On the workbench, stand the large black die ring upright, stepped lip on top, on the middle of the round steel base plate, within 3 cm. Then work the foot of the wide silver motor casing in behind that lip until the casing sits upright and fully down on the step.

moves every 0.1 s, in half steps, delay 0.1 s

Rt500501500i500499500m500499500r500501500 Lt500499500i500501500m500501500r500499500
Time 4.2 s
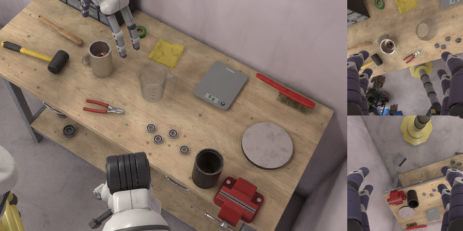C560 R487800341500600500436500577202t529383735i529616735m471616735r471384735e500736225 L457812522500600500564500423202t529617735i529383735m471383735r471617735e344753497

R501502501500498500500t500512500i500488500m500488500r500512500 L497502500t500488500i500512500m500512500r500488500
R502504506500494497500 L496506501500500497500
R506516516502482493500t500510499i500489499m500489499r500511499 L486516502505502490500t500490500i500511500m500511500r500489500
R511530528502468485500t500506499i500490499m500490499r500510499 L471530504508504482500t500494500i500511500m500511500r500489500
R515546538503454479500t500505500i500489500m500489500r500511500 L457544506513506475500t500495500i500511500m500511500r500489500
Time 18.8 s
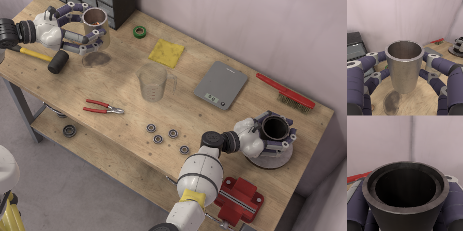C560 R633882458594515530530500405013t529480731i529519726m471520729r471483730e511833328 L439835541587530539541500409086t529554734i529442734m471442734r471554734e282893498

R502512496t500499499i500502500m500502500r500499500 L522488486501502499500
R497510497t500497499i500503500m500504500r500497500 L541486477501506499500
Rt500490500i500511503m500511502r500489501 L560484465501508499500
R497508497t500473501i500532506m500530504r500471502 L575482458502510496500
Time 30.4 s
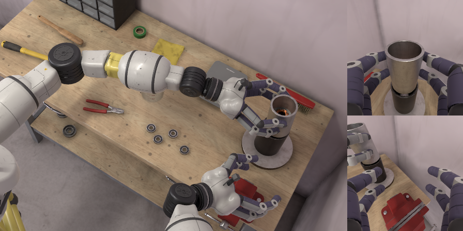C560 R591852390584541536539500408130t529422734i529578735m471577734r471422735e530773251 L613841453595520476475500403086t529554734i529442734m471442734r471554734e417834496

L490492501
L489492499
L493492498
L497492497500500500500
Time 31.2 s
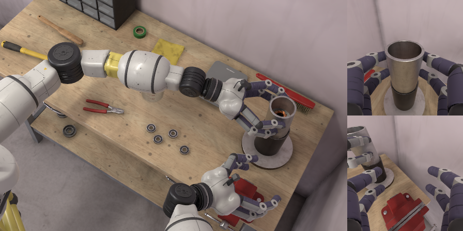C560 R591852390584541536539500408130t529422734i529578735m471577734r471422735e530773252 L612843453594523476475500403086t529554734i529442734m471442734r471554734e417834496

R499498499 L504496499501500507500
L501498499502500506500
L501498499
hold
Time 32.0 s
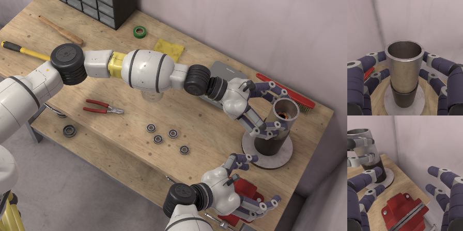C560 R591852390584541536539500408130t529422734i529578735m471577734r471422735e530773251 L614845452592530476475500403086t529554734i529442734m471442734r471554734e421831493

L497496500t500502500i500498500m500498500r500502500
L497494500t500504500i500496500m500496500r500504500
Lt501511500i500491500m500491500r500511500
L496504501t500525500i500477500m500477500r500524500
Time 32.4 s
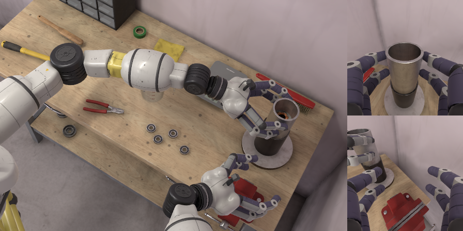C560 R590852390584541536539500408130t529422734i529578735m471577734r471422735e530773252 L614843452592530476475500403094t529558734i529439734m471439734r471558734e421831493

L484502506t500519500i500482500m500484500r500520500
L467492508t500510500i500491500m500491500r500511500
L444478515e448480541
L425470518
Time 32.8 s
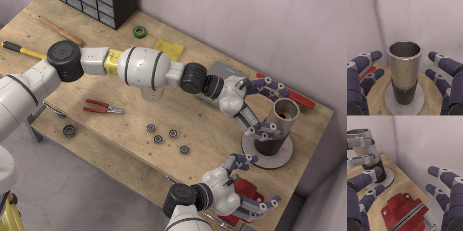C560 R590852390584541536539500408130t529422734i529578735m471577734r471422735e530773251 L610842453593529476475500403133t529579735i529420735m471421735r471578734e418830496

L415466522
L411468520
L412466522e424484546
L414468520e422480542
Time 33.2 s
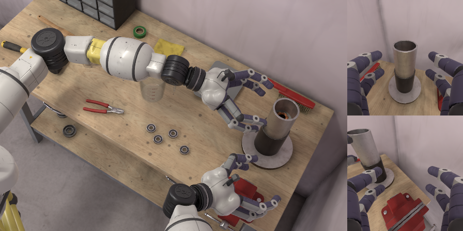C560 R590852390584541536539500408130t529422734i529578735m471577734r471422735e530773251 L592835458593529477476501403132t529579735i529421735m471421735r471578734e403826506

L425474518
L440478513
L463486509
L481494503
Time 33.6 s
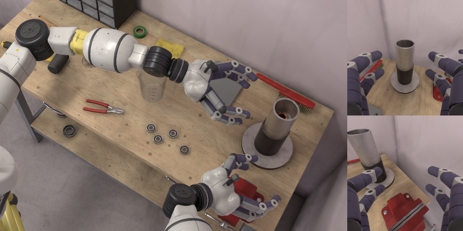C560 R590851390584541536539500408130t529422734i529578735m471577734r471422735e530773251 L578829461593529477476500403132t529579735i529421735m471421735r471578734e389823514

L497502500
hold
L500502500500500500500
hold
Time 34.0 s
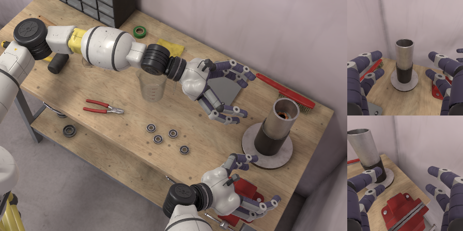C560 R590852390584541536539500408130t529422734i529578735m471577734r471422735e530773251 L577829462592530476475500403132t529579735i529421735m471421735r471578734e387823515

hold
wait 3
L503504500
L504506499
hold
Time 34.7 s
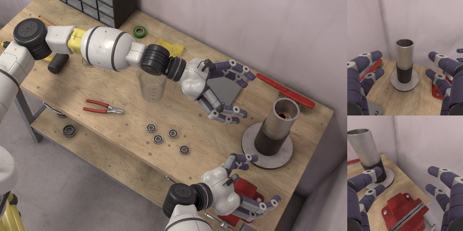C560 R590852390584541536539500408130t529422734i529578735m471577734r471422735e530773251 L577830462593530476475500403132t529579735i529421735m471421735r471578734e387823515

L500500500
hold
hold
hold
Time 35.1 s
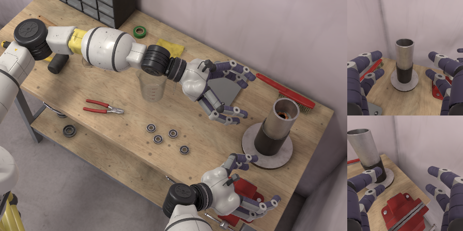C560 R590852390584541536539500408130t529422734i529578735m471577734r471422735e530773251 L577830462593530476475500403132t529579735i529421735m471421735r471578734e388824515

hold
hold
hold
hold
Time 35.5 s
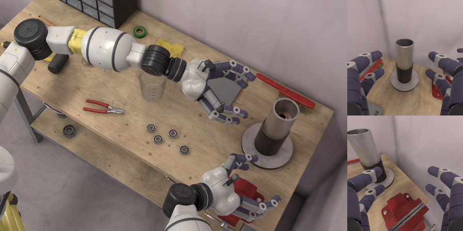C560 R590852390584541536539500408130t529422734i529578735m471577734r471422735e530773251 L577830462593530476475500403132t529579735i529421735m471421735r471578734e388824515

hold
hold
hold
hold
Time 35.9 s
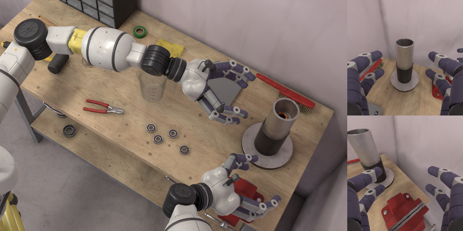C560 R590852390584541536539500408130t529422734i529578735m471577734r471422735e530773251 L577830462593530476475500403132t529579735i529421735m471421735r471578734e388824515

done
